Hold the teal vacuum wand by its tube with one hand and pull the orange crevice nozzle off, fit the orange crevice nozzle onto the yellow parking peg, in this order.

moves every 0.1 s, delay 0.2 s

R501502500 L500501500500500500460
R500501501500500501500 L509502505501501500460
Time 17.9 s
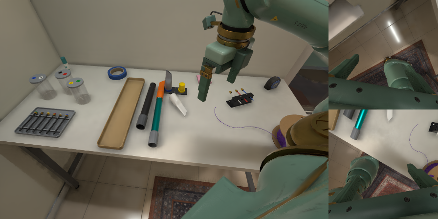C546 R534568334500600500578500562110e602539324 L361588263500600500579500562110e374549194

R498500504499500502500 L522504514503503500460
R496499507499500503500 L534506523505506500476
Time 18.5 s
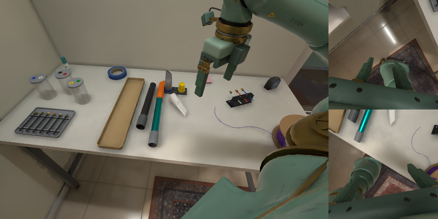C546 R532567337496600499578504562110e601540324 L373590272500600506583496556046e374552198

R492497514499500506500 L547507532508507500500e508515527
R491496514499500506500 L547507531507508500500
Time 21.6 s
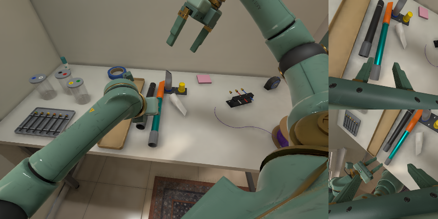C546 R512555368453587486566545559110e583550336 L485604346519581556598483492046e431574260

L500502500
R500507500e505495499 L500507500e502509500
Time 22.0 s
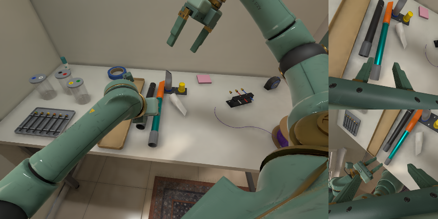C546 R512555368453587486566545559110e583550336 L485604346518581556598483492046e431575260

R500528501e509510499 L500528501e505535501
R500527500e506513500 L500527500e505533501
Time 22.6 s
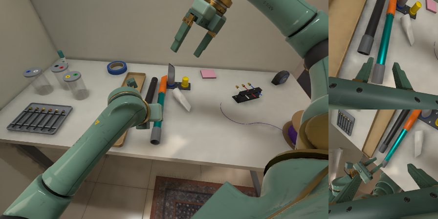C546 R515558364453587486567545559110e592542331 L489606342519581556598482492046e437581255

R501508498e500511502 L501508500501500501500e508522503
Le507510501
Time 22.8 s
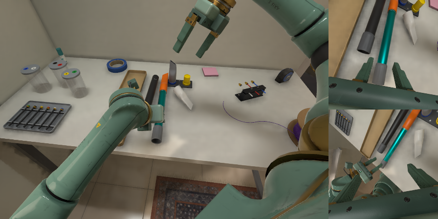C546 R516557362453587486567545559110e594541329 L490606340519581555598482492046e439583253

hold
hold
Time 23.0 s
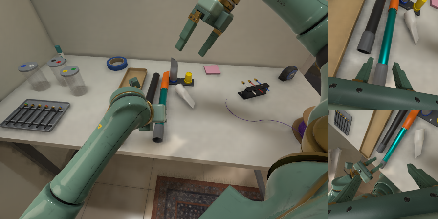C547 R518555360453587486567545559110e595541328 L491603339519581556598483492046e442585253

hold
L503512504e498495503
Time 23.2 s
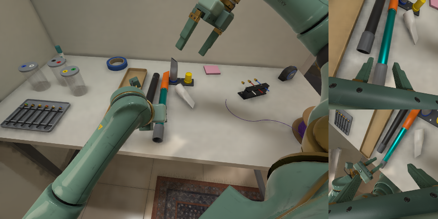C546 R517554360453587486566545560110e595541328 L491603339519581556598483492046e443586253

L506522509e497492506
L507528515e503492506
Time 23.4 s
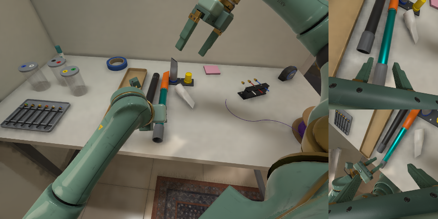C546 R517555360453587486566545559110e595541328 L491604339519581556598483492046e443586253

L507529518
L506524515
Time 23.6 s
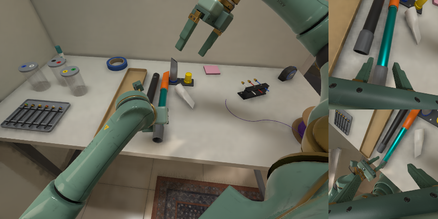C546 R517555360453587486566545559110e595541329 L493610342518581556598483492046e442585254

L504518510500500499500
L502510505
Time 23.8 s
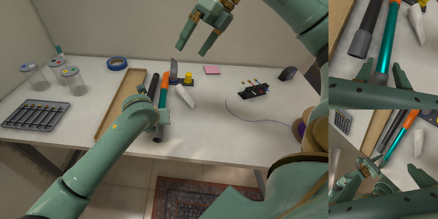C546 R517555360453587486566545559110e595541328 L494615345518581556598483492046e444584255

hold
hold
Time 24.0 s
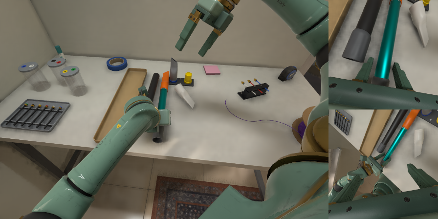C546 R517555360453587486566545559110e595541329 L495619347519581556598483492046e446583256

L500501500500500500460
L500501500500500500460
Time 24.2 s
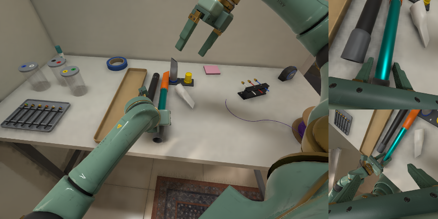C546 R517555360453587486566545559110e595541328 L495619348519581556598482492046e447583256

L500501500500500500469
hold
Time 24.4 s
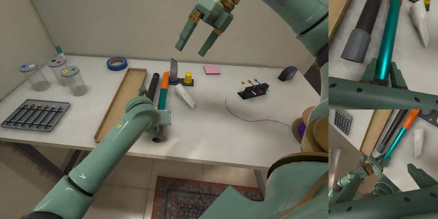C546 R517555360453587486566545559110e595541329 L495619348519581556598482492031e447583256

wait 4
L501500499
hold
hold
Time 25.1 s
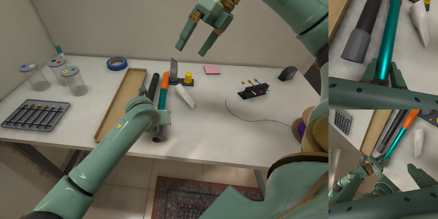C546 R517555360453587486566545559110e595541328 L495619348519581556598482492031e447583256

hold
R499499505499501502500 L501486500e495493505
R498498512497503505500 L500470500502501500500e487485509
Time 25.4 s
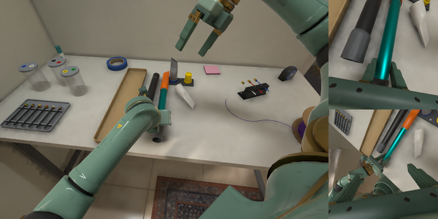C546 R517555360453587486566545559110e595541328 L495619347519581556598482492031e447583256

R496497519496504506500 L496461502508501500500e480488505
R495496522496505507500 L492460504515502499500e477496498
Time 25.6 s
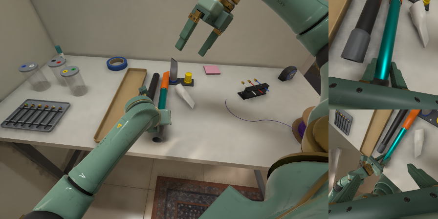C546 R517555361452587486566546559110e594541329 L495616347519581555598482492031e446582256

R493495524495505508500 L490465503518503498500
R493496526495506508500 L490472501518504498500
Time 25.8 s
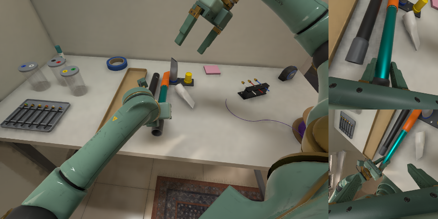C546 R517554365448584484566551555110e593542330 L494608348519578559598483491033e442579258

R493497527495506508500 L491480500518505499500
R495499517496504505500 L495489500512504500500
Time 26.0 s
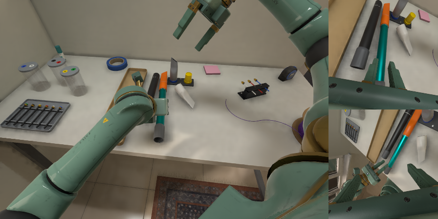C546 R515553371443580483565557551110e590543332 L492600349521570568598483487009e437580256

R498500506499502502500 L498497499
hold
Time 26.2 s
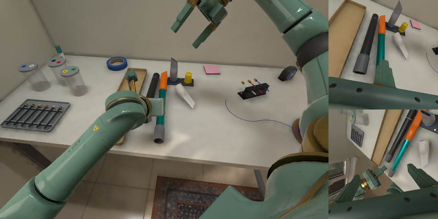C546 R514552376438576482563563546110e587543333 L490595349524560576597484481000e433582253

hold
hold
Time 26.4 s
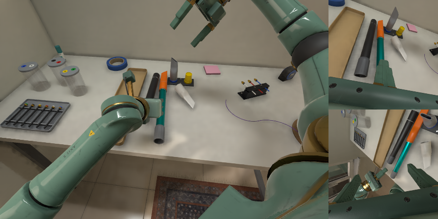C546 R513552378436575482563564544110e586544334 L490594349526557578597485479000e432583252

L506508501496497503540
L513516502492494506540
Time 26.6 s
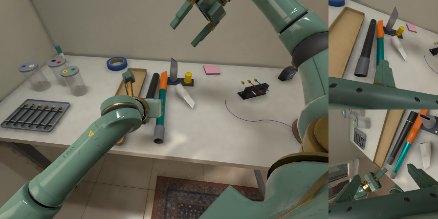C546 R513551378436575483563564544110e586544334 L490594349526557578597485479000e431583252

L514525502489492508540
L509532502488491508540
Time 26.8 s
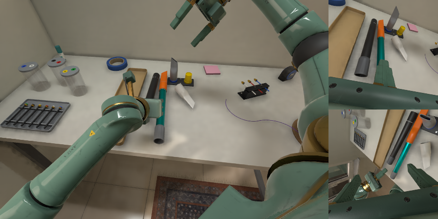C546 R513551378436575483563564544110e586544334 L491595349524559577597486481000e433583253

L505537503491493506540
L503539503494495504540
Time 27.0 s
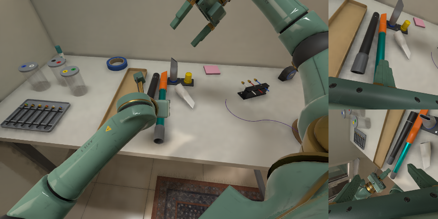C546 R513552378436575483563564544110e586544334 L494600349516566573599490487000e439581256

L501534503497498503517
L500526503
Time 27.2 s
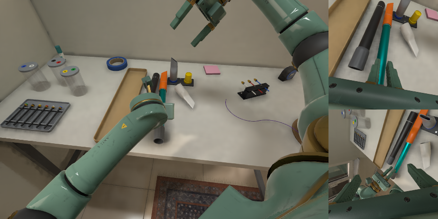C546 R513552378436575483563564544110e586544334 L495608350509572569600494493031e446581257

L500515502500500500500
hold
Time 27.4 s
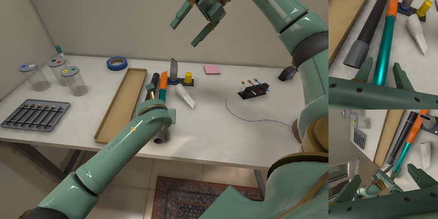C546 R513552378436575483563564544110e586544334 L495615351505574567600497495048e449581257

hold
L500501499500500500460
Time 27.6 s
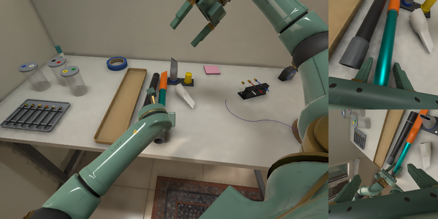C546 R513551378436575483563564544110e586544334 L495619351505574567600497495048e450582257

L500501500500500500460
L500501500500500500461
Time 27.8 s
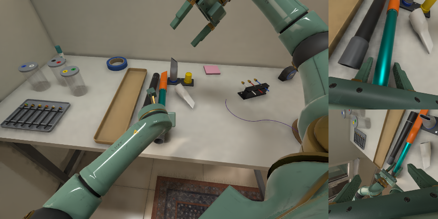C546 R513551378436575483563564544110e586544334 L495619351505574567600497496048e450582257

hold
hold
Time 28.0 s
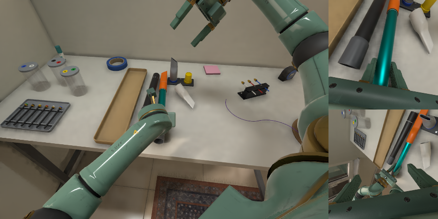C546 R513551378436575483563564544110e586544334 L495619351505574567600497495031e450582257

hold
R501499501500501501500 L500485499501500500500e495494504
R502497504 L499468499503500500500
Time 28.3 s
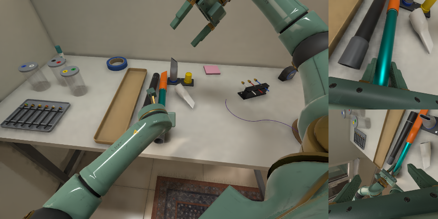C546 R513551378436575483563564544110e586544334 L495619351506574567600497495031e450582257

R502496505499502502500 L496457499509501499500
R502496505499502502500 L492456499515502499500
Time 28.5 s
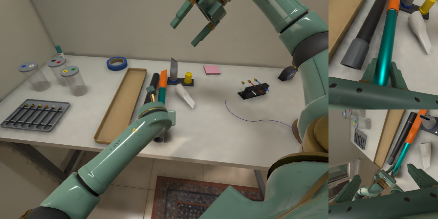C546 R513551378436575483563564544110e586544334 L495617351505574567600497496031e449581257

R501497506499503502500 L492462498519504500500
R500497506499503503500 L494469499520505500500
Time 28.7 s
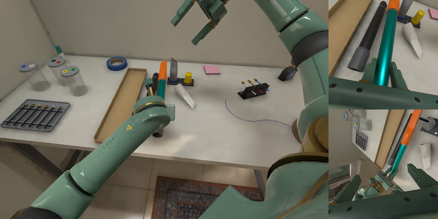C546 R514550380434574483563565542110e586543334 L495608351506571571600496495031e446581257

R499499506499503503500 L497477499519506500500e476504492
R498500506500503503500 L498481499519506500500e478503491
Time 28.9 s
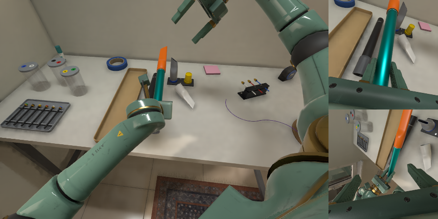C546 R514549382433572484562567540110e585543334 L492598351509558581600498491031e441582255

R496503504500502502500 L498485499519506500500
R495505501 L500488498518507500500
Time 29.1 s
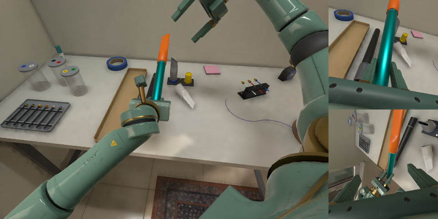C546 R514549383431570485562569538110e585543335 L492593351513546588599499486031e436583253

R494506500500501500500 L501492498516506500500
R495505499 L500495499512505500500
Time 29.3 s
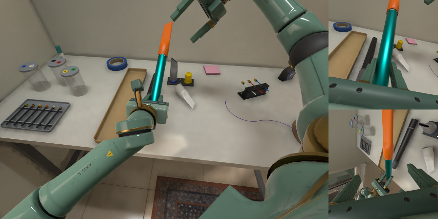C546 R513549384429569486561570538110e585544335 L491590351517533593598501482031e432585251

L500498499507503500500
hold
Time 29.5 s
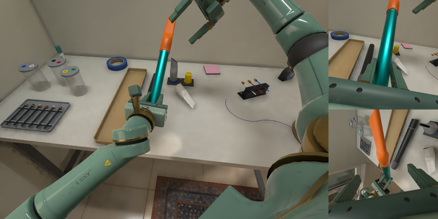C546 R511550384429569486561570537110e584544335 L492588350521523595597504478031e429586249

hold
hold
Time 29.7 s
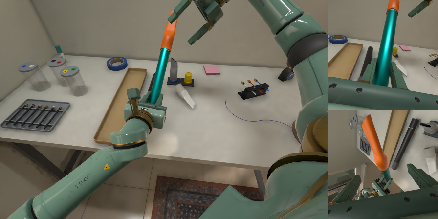C546 R511551384429569486561570537110e584545335 L492588350523520595597505476031e428587248

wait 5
R490508501500500501460 L500500499
R480515502500500501460
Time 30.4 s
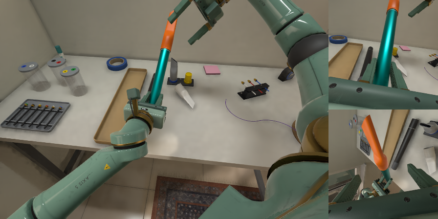C546 R511551384429569486561570537110e584545335 L491588350523520595597505476031e428587248

R473520502500501501460 L499500500
R474520501
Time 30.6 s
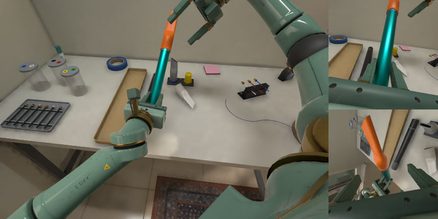C546 R510552384429569486561570537110e583545335 L491588350523520595597505476031e428587248

R479517500
R486513499500500500466
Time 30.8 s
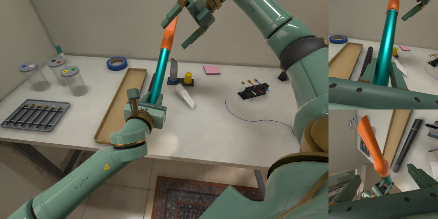C546 R504556385429569486561570537110e581548336 L491587350523520595597505476031e428587247

R493507499
hold
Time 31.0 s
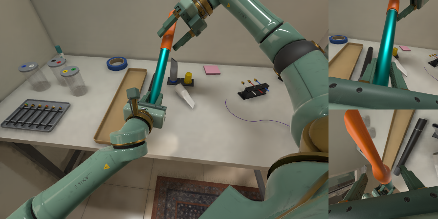C546 R500559385429569487561570537077e578550337 L491587350523520595597505476031e428587248

hold
R500501499501500500460
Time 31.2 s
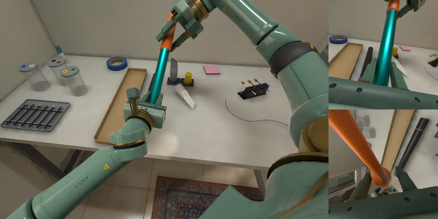C546 R497561385429569486561570537058e578550337 L491587350523520595597505476031e428587248

R500501499501500500460
R500501499500500500464
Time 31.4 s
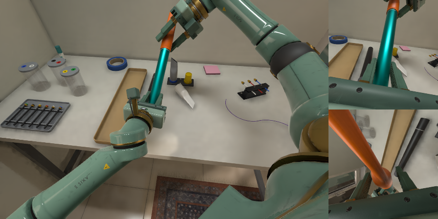C546 R497561385429569487561570537058e577550337 L491587350523520595597505476031e428587248

hold
hold
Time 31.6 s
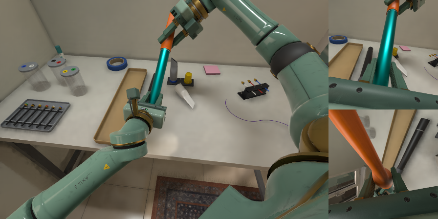C546 R497561385428569487561570537036e578550337 L491587350523520595597505476031e428587248

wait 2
R502497503
R503494508
R505491512
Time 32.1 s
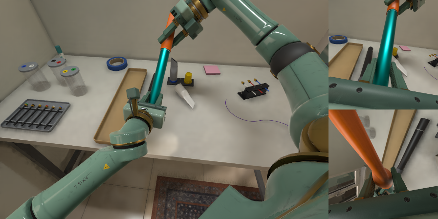C546 R497561385428569487561570537036e578550337 L491587350523520595597505476031e428587248

R506488515
R507485517
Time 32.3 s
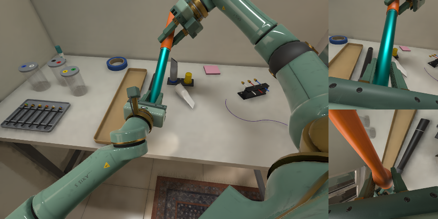C546 R497561386429569486561570537036e576550338 L491587351522520595597505476031e429587248

R508484518
R507486516501501501500
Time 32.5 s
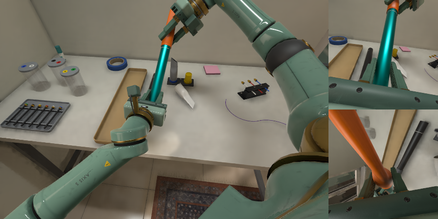C546 R498559388429569485561570537036e574549339 L492586351522519596597505476031e429587248

R504491511
R502495506
